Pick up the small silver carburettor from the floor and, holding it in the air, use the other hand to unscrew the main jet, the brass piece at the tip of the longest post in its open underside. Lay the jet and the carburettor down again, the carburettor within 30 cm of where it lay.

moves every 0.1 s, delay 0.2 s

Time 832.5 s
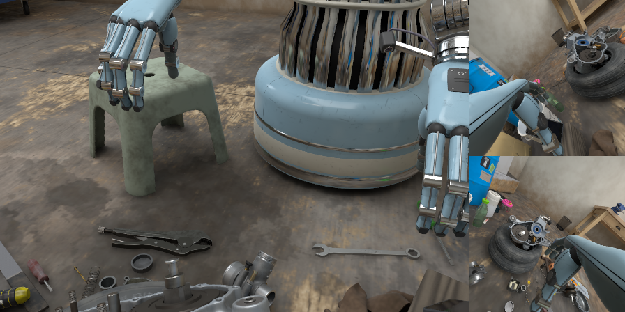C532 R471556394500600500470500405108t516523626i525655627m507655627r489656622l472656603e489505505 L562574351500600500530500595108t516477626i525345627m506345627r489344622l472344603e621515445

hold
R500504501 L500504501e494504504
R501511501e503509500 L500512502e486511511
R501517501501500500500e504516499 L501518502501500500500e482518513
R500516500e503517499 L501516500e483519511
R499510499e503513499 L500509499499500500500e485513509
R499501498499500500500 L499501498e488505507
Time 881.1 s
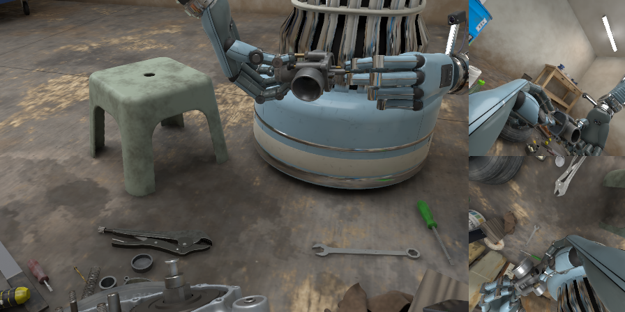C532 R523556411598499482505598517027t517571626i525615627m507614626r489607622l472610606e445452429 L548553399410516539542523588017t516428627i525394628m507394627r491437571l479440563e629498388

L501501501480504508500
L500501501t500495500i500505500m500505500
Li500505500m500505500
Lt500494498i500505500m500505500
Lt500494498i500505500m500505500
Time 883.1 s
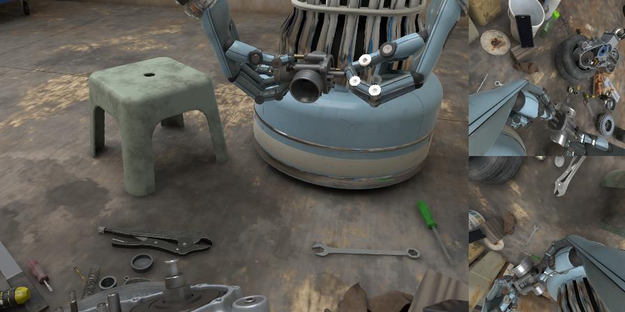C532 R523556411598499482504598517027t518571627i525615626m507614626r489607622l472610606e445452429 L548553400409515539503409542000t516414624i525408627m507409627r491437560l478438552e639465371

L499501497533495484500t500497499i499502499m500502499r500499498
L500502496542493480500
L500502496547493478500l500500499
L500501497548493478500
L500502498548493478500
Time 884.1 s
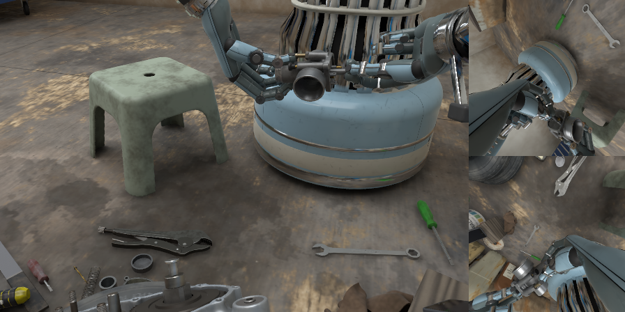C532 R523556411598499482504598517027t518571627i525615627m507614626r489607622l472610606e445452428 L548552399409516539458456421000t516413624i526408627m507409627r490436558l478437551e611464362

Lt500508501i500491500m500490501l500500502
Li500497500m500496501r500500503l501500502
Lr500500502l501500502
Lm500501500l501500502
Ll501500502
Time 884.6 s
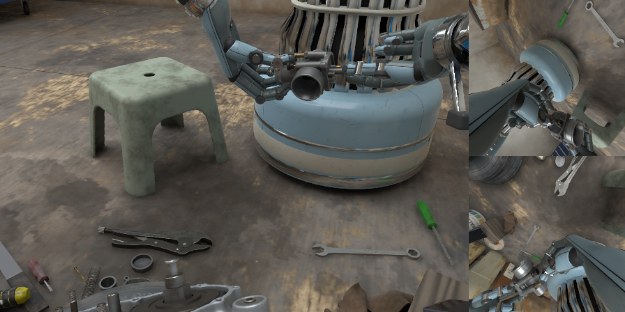C532 R523556411598499482505598517027t516571626i525615627m507615627r489607622l472610606e445452429 L548553399410516540458459419017t516427626i526393627m507393627r491437570l479439559e611465363

hold
L500500500497500501500m500501500e508499501
L501500501480503508500l500501501e526487500
L501500500461507516500
Rt501513497 L499498499456508519500
L499498500459507517500
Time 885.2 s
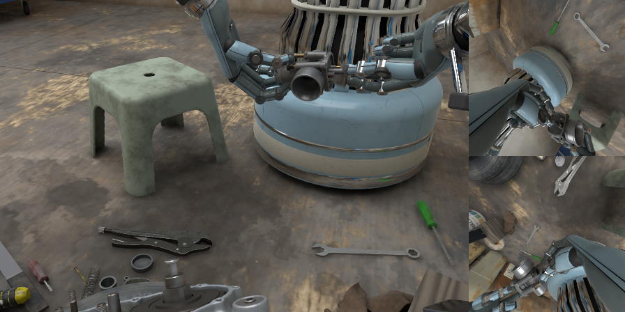C532 R523556411598498482505598517027t516571626i525615627m507615627r489607622l472610606e445452429 L548554400410517539459440431018t516428626i526393627m507394628r491437572l479439562e616463363

L499498501467505514500
L498496501478504511500
L499497501485503508500e465480494
L500499500487502506500e475490497
L501500499486502505500e487498499
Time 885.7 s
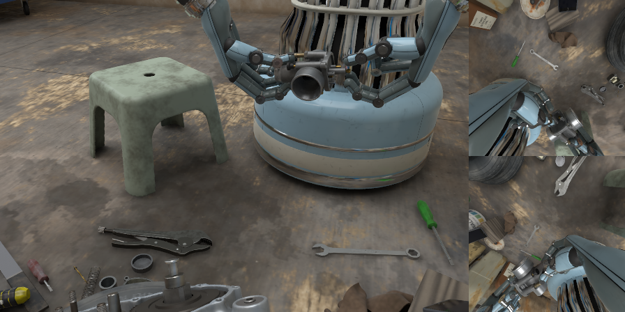C532 R523556411598498482505598517027t516571626i525615627m507615627r489607622l472610606e445452429 L548552400409515539477404485017t516428626i526393627m507394628r491437572l479440563e615445360

L501501499486502504500e496503499
L500500499486502505500e501507500
L500500501478504509500e506518502
L499500502465507516500e521540507
L500500502455508520500e542563517
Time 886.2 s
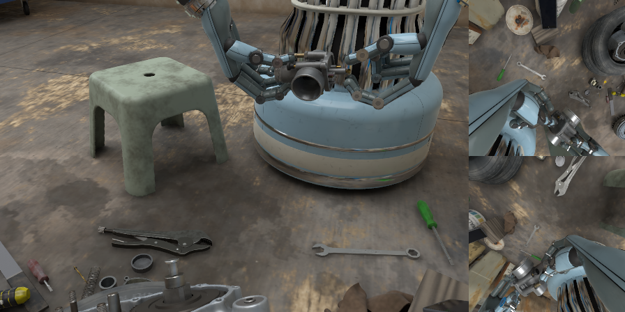C532 R523556411598498482505598517027t516571626i525615627m507615627r489607622l472610606e445452429 L548553399409516539488402513017t516428626i526393627m507394628r491437572l479440563e609444359

L501500501452508522500e557573531
L501499499451508522500e559571544
L501499499451508522500e551563551
L503500500451507522500e531554548
L504501500451508522500
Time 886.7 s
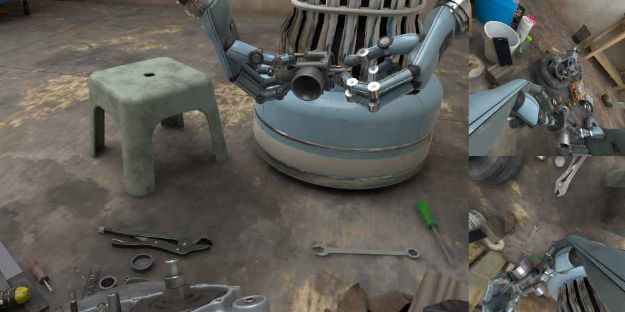C532 R523556411598499482505598517027t516571626i525615627m507615627r489607622l472610606e445452429 L547553400410517540523439576018t516428626i526393627m507394628r491437572l479440563e630474371

L502501502452509522500e485542527
L500500503452509522500
L499500502453509522500e467536523
L499500501454509521500
Rt502513497 L499500502463507517500t500494500i500505500m500505500e474526524
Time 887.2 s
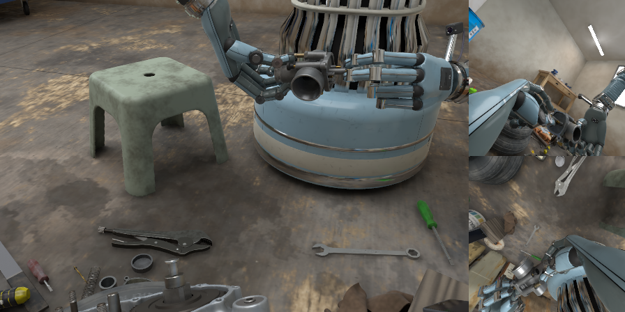C532 R523556411598499482505598517027t516571626i525615627m507615627r489607622l472610606e445452429 L548553399409517539542544579018t516428626i526393627m507394628r491437572l479440563e631499389

L500502502481504508500
Lt500494500i500505500m500505500
Lt500499500i500505500m500505500
Lt500503500i500505500m500505500
Li500505500m500505500
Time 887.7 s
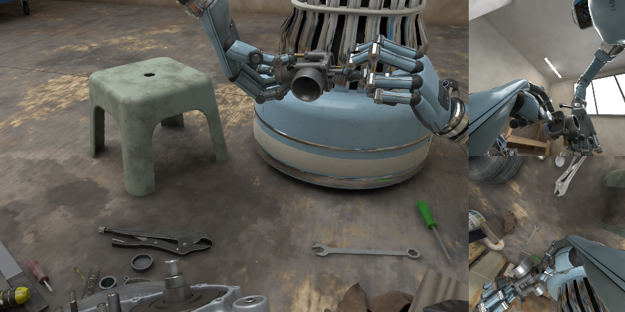C532 R523556411598498482505598517027t517571626i525615627m507614627r489607622l472610606e445452429 L548553400410516539536580549007t516422626i526398627m507399628r491437572l479440563e620509398

Lt500502500i500505500m500505500
Lt500495500m500503500
hold
Lt500497500
Lt500501500
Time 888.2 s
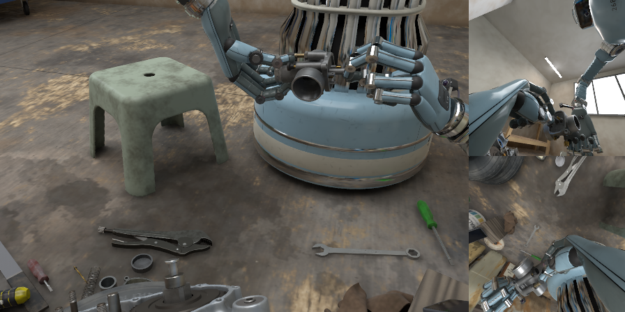C532 R523556411598498482505598517027t518571626i525615627m507614627r489607622l472610606e445452429 L548553400410516539536579549000t516422627i526406627m507406628r491437572l479440563e620509398

Lt500497499i499502500m500501499r500500498l501500499
Lt500494498i499503499m500503499r500501496l501500496
hold
L500499500509498496500t500497499m500501499r500500496l501500496
L500499500527495488500r500500496l501500497
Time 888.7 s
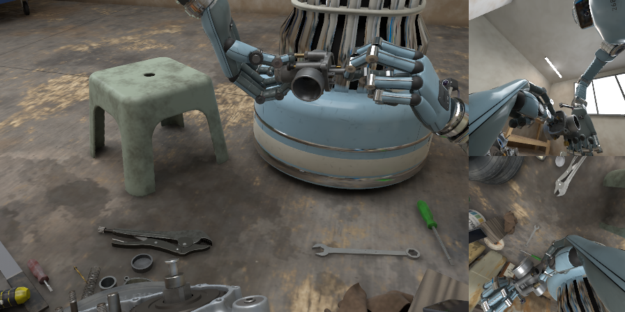C532 R523556411598498482505598517027t518571626i525615627m507614627r489607622l472610606e445452429 L548553400410517539536579549000t516419626i526407627m507407627r491438569l480440560e620509398

L501499500541492482500m500501500r500500496l501500497
L501499500546491480500r499500496l500500497e539469484
L501499500548491479500t501497499m500502500l500499497
L501500500549491479500r499499497l500499497e527462481
L501499500548492479500r500499497
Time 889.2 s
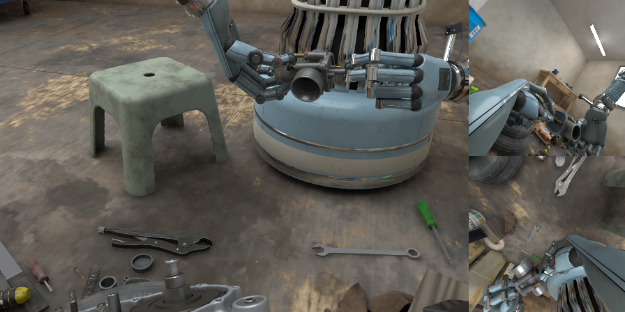C532 R523556411598498482505598517027t518571626i525615627m507614627r489607622l472610606e445452429 L548553399409517538541524588000t516419626i525409626m507406627r491439564l479439555e635500392

L500499500548492479500l500499498e513458476
L500499501548492480500r500499498l500499498
L500499501547492480500t500498499e491454468
L500498501543493481500i500501500r499498498
L499499501535495485500m500503499e471457467
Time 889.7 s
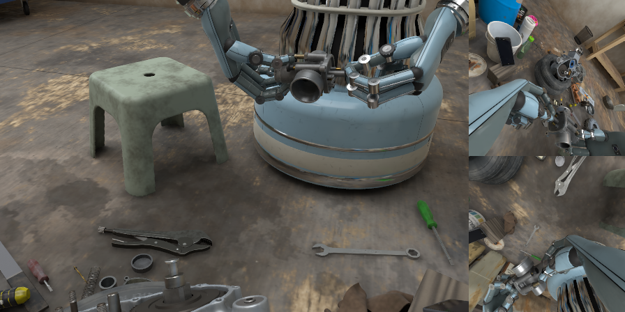C532 R523556411598499482505598517027t518571626i525615626m507614627r489607622l472610606e445452429 L548553399409516539518431570000t517418625i525409626m507406627r491438560l478437551e645478381

Rt499514497i498482497 L498499500528496488500e453456465
L499500498524496489500t500498500r500498499e442454467
L500501497526496488500
L500502496535494483500m500502500
L499502496543493479500i500501500
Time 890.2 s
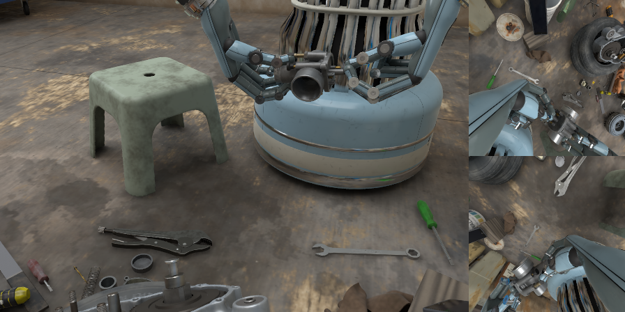C532 R523556411598498482505598517027t517571627i526615627m507614627r489607622l472610606e445452429 L548552400409515539492402518000t516416625i525410626m507408627r490436558l478437551e626454363

L499501496547493478500r499500500
L500501497548492478500
L500502498548492478500t500498499
L500502497541493481500e501559512
L503502497523496490500
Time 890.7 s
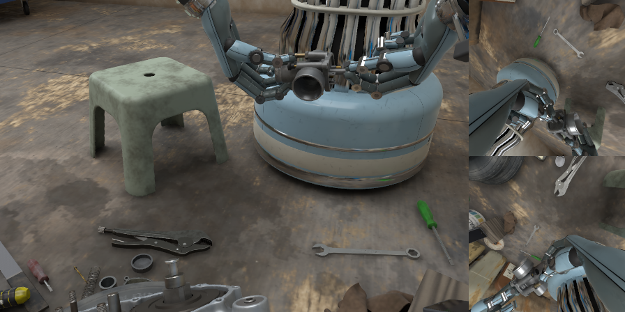C532 R523556411598499482504598517027t517571627i526615627m507614627r489607622l472610606e445452429 L548552400409516538462432438000t516416625i525410627m507409627r490435558l478437551e612450359

L506502497e508516506
L507501496500500500500e511506503
L507500496t501501501i500498501m500498500r500500501l501501501e509503502
Li500499500r500501503l501501503
L501500500t501500500m500500499r500501504
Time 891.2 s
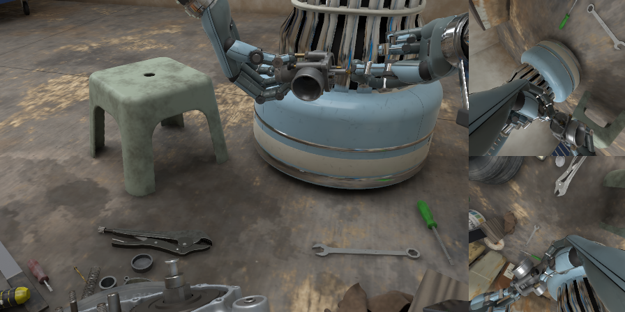C532 R523556411598499482505598517027t517571627i526615627m507614627r489607622l472610606e445452429 L550552398410516539458459419000t516415624i526410627m507410627r490435558l478437551e614466363

Lt500498499i499501499r500500501l501500501
Lr500499499l501500498
L501500500494501503500t500499500l500500498
L501501500476504511500t500504501i500497500m500496500r500500502l501500502
L501501500460508518500t500512502i501490500m500489500r500503506l502503505
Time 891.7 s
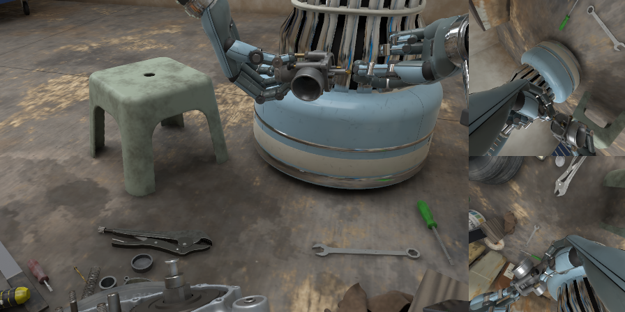C532 R523556411598498482505598517027t517571627i526615627m507614627r489607622l472610606e445452429 L551552398409516539458458420000t516415624i525407627m507408627r490436560l479438553e616466363

L500500500455509520500i501488500m500487500r500501506l501501505
L499499499457508519500t499511501i500491500r500500504l500500503
L499497500469505514500t500504500r500500503l501500502
L498497501482502509500r500500503l501500502
L499499501488502506500r500500503l501500502
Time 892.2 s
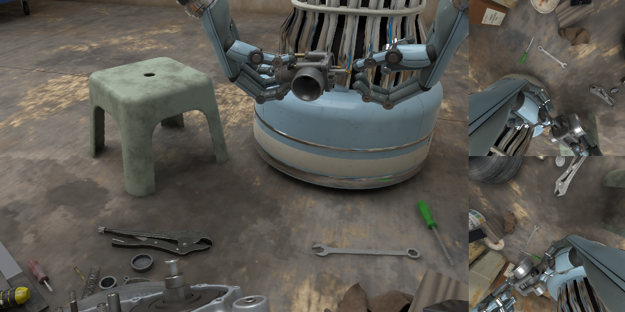C532 R523556411598498482505598517027t517571627i526615627m507614627r489607622l472610606e445452429 L551553398410515540473407475017t516428626i526395627m507394627r491437566l479440558e625451362

L500499500489502505500r500500503l501500502e466485493
L500499499488502505500r500500503l501500502e483493497
L500500499487502505500l501499502e499502500
L501500500488502504500e502506501
L501501501485502506500e504511501
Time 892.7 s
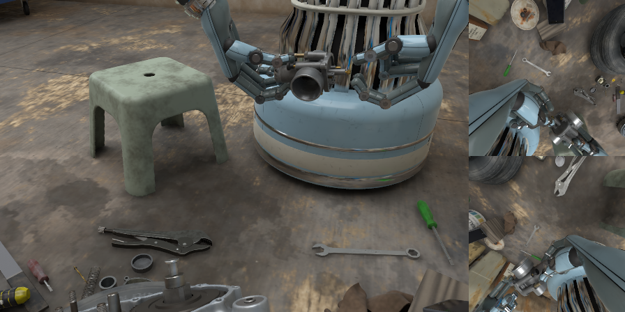C532 R523556411598498482505598517027t517571627i526615627m507614627r489607622l472610606e445452429 L550552398410514540483401498017t516428626i526394627m507394627r491437571l480440561e613442359

L500500501471505513500e516529505
L499500502458507519500e538553515
L500500501453507522500e555568529
L501499500452507523500e558570542
L502500499451507523500e550565550
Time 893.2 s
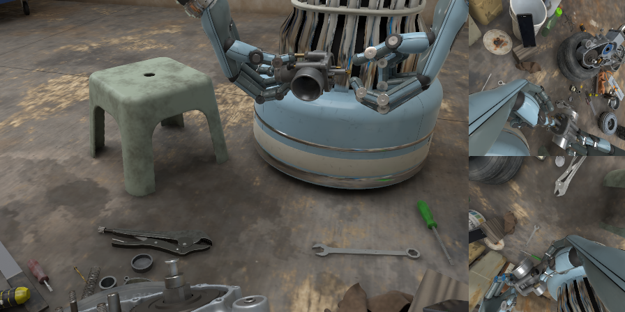C532 R523556411598498482505598517027t517571627i526615627m507614627r489607622l472610606e445452429 L550553399410515541508414551017t516428626i526394627m507394627r491437572l480439563e621455362

L503500499451507522500
L503500500451507522500
L500500502452508523500
L500500503452508523500e476544526
L500500503452508522500
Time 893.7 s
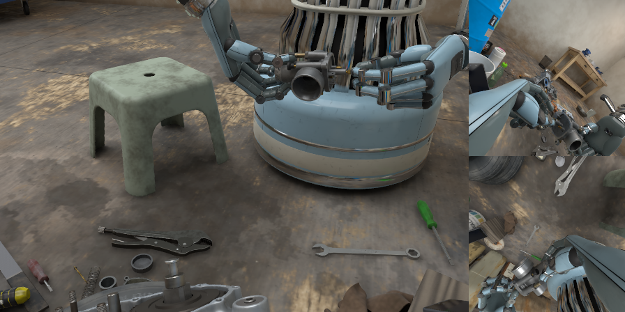C532 R523556411598499482505598517027t517571627i526615627m507614627r489607622l472610606e445452429 L551553397410516540540497592017t516428626i526394627m507394627r491437572l480439563e639487383

L499500502454508521500
L498501502458508519500e467533528
L495502504473505512500
Rt502513497 L492503505t500497501i500505500m500505500
L493501503t500494500e498504505
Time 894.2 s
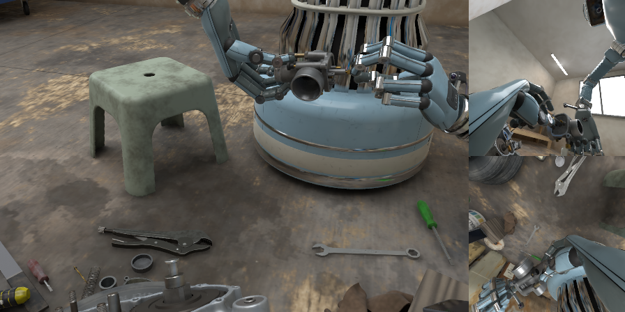C532 R523556411598499482505598517027t517571627i526615627m507614627r489607622l472610606e445452429 L550553398409515540536577552017t516428626i526394627m507394627r491437572l480439563e623508397

L497500501500500500500t500494500i500505500m500505500e502502503
Lt500498500i500505500m500505500
Lt500501500i500505500m500505500
Lt500502500i500505500m500505500
Li500504500m500504500
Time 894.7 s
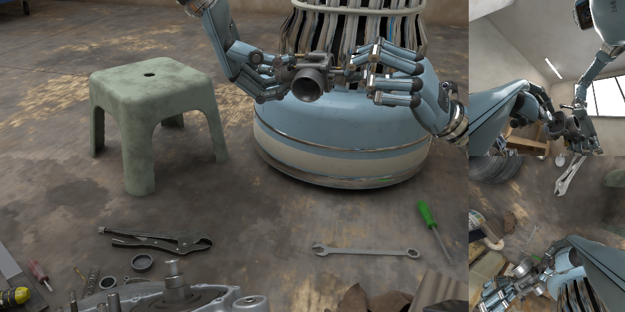C532 R523556411598498482505598517027t518571627i526615627m507614627r489607622l472610606e445452429 L548553399409515540535580549005t516423627i526402627m507401627r491437572l480439563e620511400

Lt500496500
L500500500502500499500t500495499
L500500500516497493500t500497500
L501500500532494485500t500507502i499501500m500501500
L501499500542493481500t500505501i499503499m499502499r500500497l500500498e543471483
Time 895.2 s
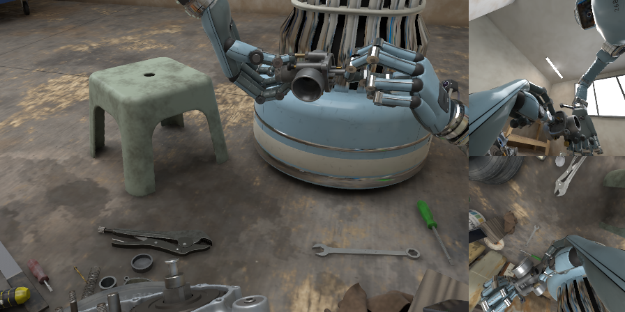C532 R523556411598498482505598517027t518571627i526615627m507614627r489607622l472610606e445452429 L548554399410515540536577553000t516421626i526406627m507406627r491437572l480439563e621510400

L501499500547492480500t500497498m499503499r500501496l501500496
L501499500548492479500e535463482
L501499500548492478500m500502500r500500496l501500496
L501499501549492478500i500505500m500505500r500500496l501500497e521458478
L501499501549493479500r499500496l500500497
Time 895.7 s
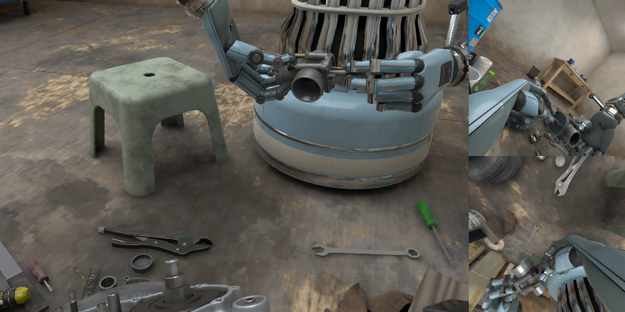C532 R523556411598498482505598517027t518571627i526615627m507614627r489607622l472610606e445452429 L548553399409515539539498592000t516422626i525408627m506408626r491438568l480439559e641495392

L500499501547493479500r499500496l500500497e499455470
L500498501546493479500r499500496l500500497
L500498502541494482500r500500496l500500497e477454464
Rt500514496 L499498502533496486500r500499497l500499497e465457464
L498499500526497489500e450455463
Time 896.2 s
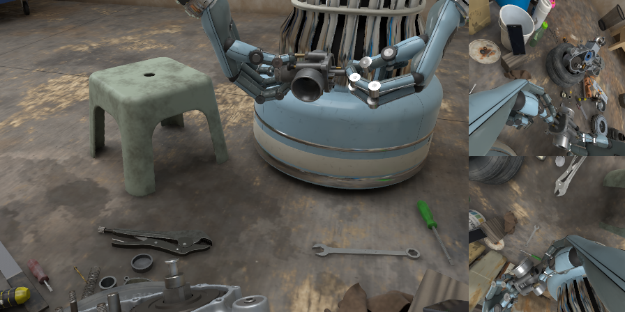C532 R523556411598498482505598517027t518571627i526615627m507614627r489607622l472610606e445452429 L548553399409515539509416554000t516421625i526412627m506412627r491438562l479439554e644472378

L499499498523497489500i499497500m500497500r499498499l500499498
L500500497529496486500r499498499
L500501497539494481500r499498499
L500502496545494478500r500498499
L500501497546494478500
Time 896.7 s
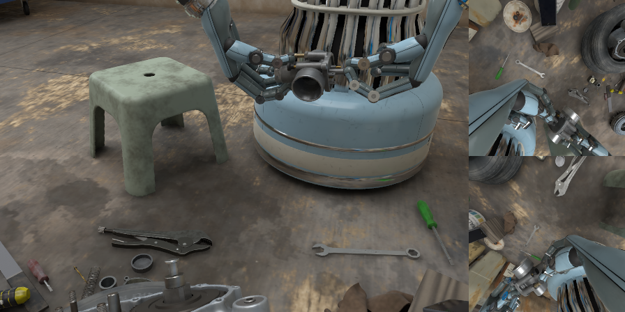C532 R523556411598499482505598517027t517571626i526615627m507614627r489607622l472610606e445452429 L548553400409513539486401499000t516420625i525410627m506411626r490437559l478437551e622450361

L500500498529496486500
L500501499509499495500
hold
Lm500499500r499500499
Lt500502501i501499500r499500501l501500502
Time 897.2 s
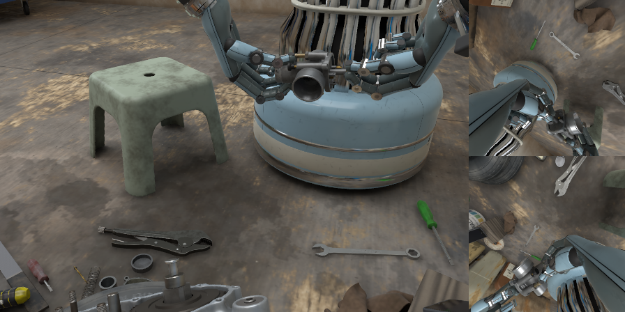C532 R523556411598499482504598517027t517571626i526615627m507614627r489607622l472610606e445452429 L548553399409515540465421449000t516421625i525409627m506410626r491435558l478437551e612449359

L500499500500500500500r500501504l502501503
L500499500503500499500i500499500r501501505l501501504
L500500500507499497500t500499499i499501499m501500500
L500501501519497491500r500499499l500500499e501524504
L500501500535495484500t501500500r500500498l499500498
L501500500533495485500t500500501i500498500m500499500l500500499
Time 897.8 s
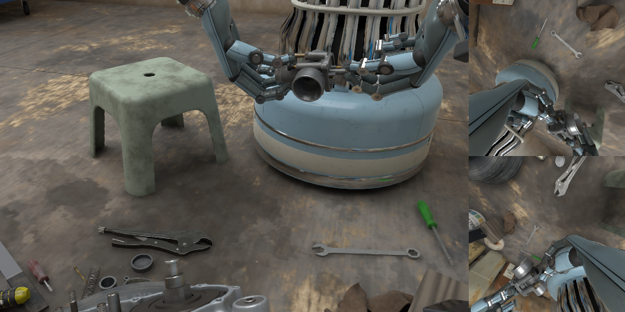C532 R523556411598499482504598517027t517571626i526615627m507614627r489607622l472610606e445452429 L548553399409515540464425445000t516422626i525409627m506409626r491436562l479439555e612450360

L501499500516497493500t500503501i501492501m500492501r500501504l501501503
L501499500504499499500t500505501i501488501m501488501r500501506l501500504
Lt500506501i501488501m500488501l501500508
Lt500504500i501490500m500489500r500500503
Lt500503500i500492500m499492500r500500503l501501504
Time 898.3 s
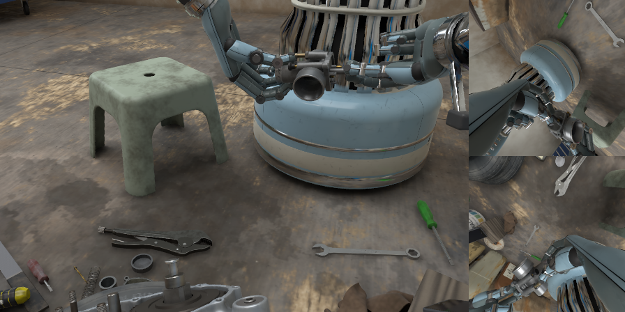C532 R523556411598499482504598517027t517571626i526615627m507614627r489607622l472610606e445452429 L548552399410515540457459419002t516424626i525404627m507405627r491437563l479439555e611465363

Lt500502501i499497500m500497500r499500503l501500502
Li499501500m500501500r499500503
Lt500501499i500502500r500500503
hold
Lt500499499m500501500
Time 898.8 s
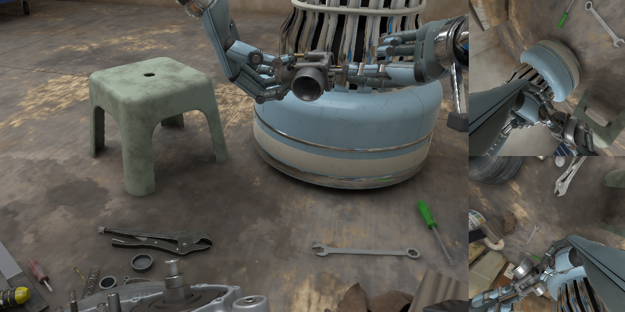C532 R523556411598499482505598517027t517571626i526615627m507614627r489607622l472610606e445452429 L548553399410515540457459419020t516429628i525392628m507392627r491437569l479439563e611466363

L500501501487502505500e518492500
L501501501467505513500e534475498
L500499500457507517500
L499497500457507518500
L498498500463506516500
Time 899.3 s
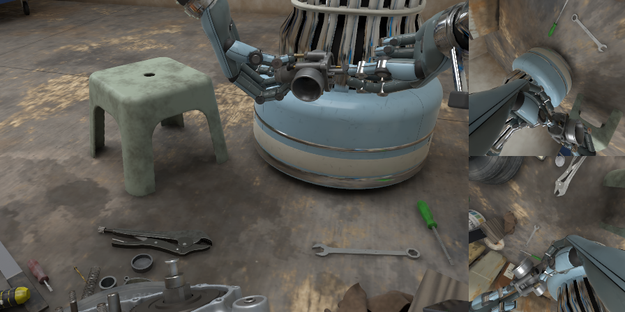C532 R523556411598498482505598517027t517571626i526615627m507614627r489607622l472610606e445452429 L549554399410516540459438433018t516428627i526393628m507394627r491437571l479439563e618461363

R500499500500500500500 L498497501474505512500
L498497501483503508500
L499498501486502507500e469484495
L500499500486502506500e484495498
Rt499513497 L502501499486503505500e493501499
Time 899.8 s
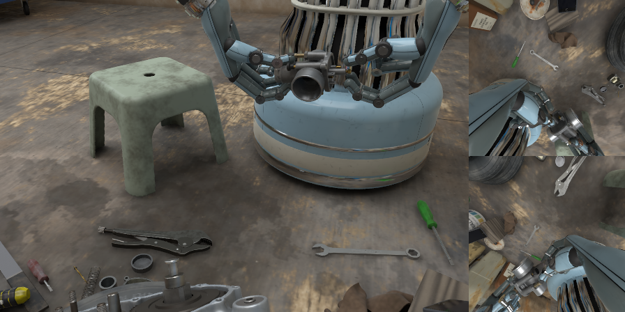C532 R523556411598499482504598517027t517571626i526615627m507614627r489607622l472610606e445452429 L548553400409516539477404485018t516428627i526393628m507394627r491437571l479439563e613444359

L501501499487503505500e499505500
L500500500484503506500e504511501
L500500501472505512500e512528504
L499501502459507519500e531553511
L499500501453508522500e551570524
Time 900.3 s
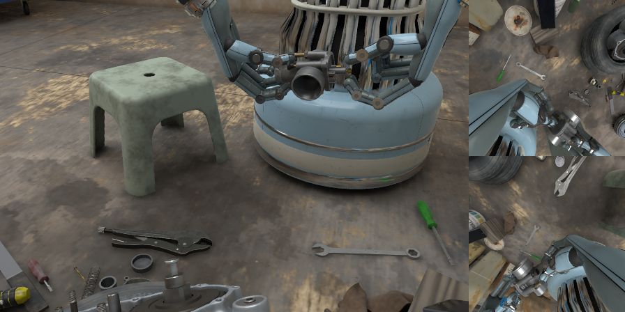C532 R523556411598499482504598517027t516571626i526615627m507615627r489607622l472610606e445452429 L548553399410516540488402513018t516428627i526393628m507394627r491438571l479439563e609445359

L501499500452508522500e560573538
L502499499451507522500e556567548
L503500499451507522500e534558546
L503500500451508522500
L501500502452509523500e488544529
